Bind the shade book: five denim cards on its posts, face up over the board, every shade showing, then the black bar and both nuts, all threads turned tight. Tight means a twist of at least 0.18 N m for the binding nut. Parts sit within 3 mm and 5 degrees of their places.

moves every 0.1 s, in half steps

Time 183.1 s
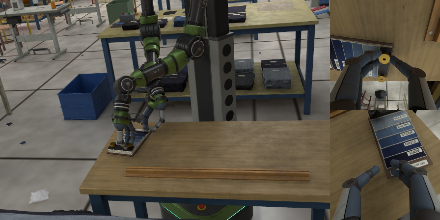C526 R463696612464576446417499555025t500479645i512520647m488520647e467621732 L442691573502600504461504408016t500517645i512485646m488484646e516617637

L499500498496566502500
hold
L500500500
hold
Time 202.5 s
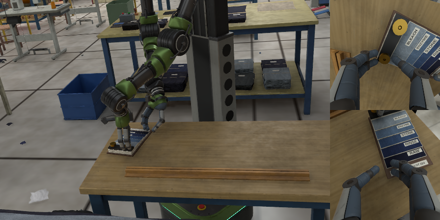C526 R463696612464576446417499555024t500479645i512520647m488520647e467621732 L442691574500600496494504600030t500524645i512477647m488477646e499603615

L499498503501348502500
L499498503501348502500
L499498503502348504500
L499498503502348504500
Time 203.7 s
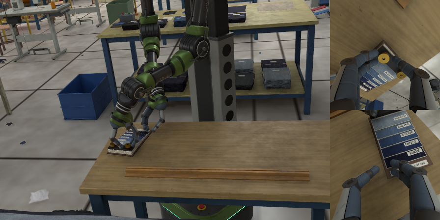C526 R463696612464576446417500555025t500479645i512520647m488520647e467621732 L442691574502600501408502461030t500524645i512477647m488477646e520617636

hold
hold
Lt500496500i500505500m500504500
hold
Li500505500m500504500
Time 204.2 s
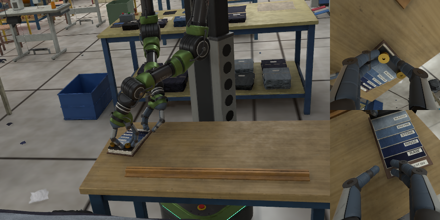C526 R463696612464576446417499555025t500479645i512520647m488520647e467621732 L442691574502600501408502461024t500521645i512480647m488480646e520618636

Lt500496500i500505500m500504500
Lt500496500i500505500m500504500
Li500500499m500504501
Lt500501500i500502499m500500501
Lt500498499i500504498m500502499
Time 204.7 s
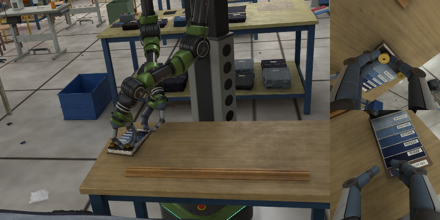C526 R463696612464576446417499555025t500479645i512520647m488520647e467621732 L442691574502600501408502461018t500518645i512482646m488483647e520618636

Lt500494498i500507498m500504498
Lt500496499i500505499m500503498
Li500505499
L499498503500504500500t500496499i500506499m500503499
L501498502500518500500t500495498i500506498m500504499
Rm500504502 L501498502500556500500
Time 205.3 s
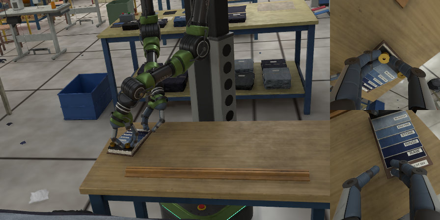C526 R463696612464576446417499555025t500479645i512520647m488520647e467621732 L442691574502600501406502465016t500517645i512483647m488484646e520618636

L502500504502594499500t500494498i500507498m500505499
L500498504502624499500m500504499
L500498504501640502500t500493498
L500498504501648502500t500494498m500503499
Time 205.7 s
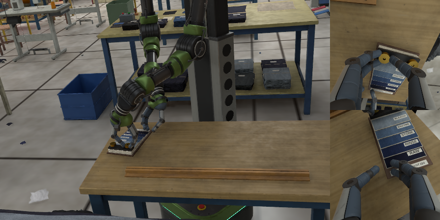C526 R463696612464576446417499555024t500479645i512520647m488520646e467621732 L442691574504600499404504527016t500517645i512484646m488485646e517616631

L500498504501650502500
L502498504503652501500t500492497i500507497m500504498
L502498504503652501500t500491497i500508497m500505498
L502498504503652501500t500492498m500504499
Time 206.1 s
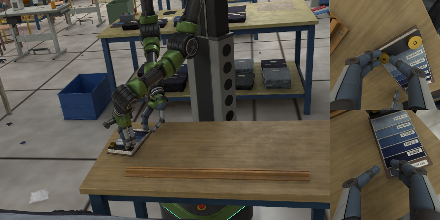C526 R463696612464576446417499555024t500479645i512520647m488520646e467621732 L442691574501600496454504589015t500517644i512484646m488485646e508610621

L502498504502650499500t500491497m500505498
L503496501504650498500i500508497
L503496501503650496500m500506498
L503496501501652497500
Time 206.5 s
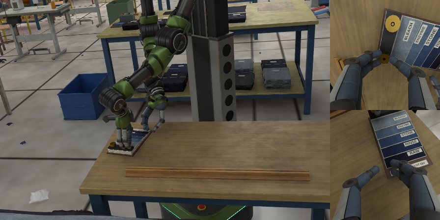C526 R463696612464576446417499555024t500479645i512520647m488520646e467621732 L443691574498600497532504595015t500517645i512484646m488485646e497601614

L503496501501652497500
Rm500504503 L502496499501652497500
L502496499501652497500
L502498499499652498500
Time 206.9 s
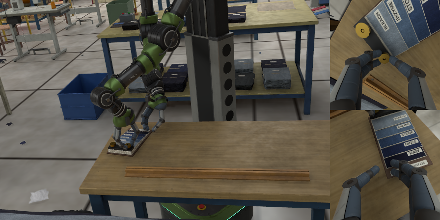C526 R463696612464576446417499555024t500479645i512520647m488520647e467621732 L443691574497600499591503542015t500517645i512484646m488485646e490597615

L501498497499652498500
L499498498497652499500
Rm500505502 L499498498497652499500
L499498498497652499500
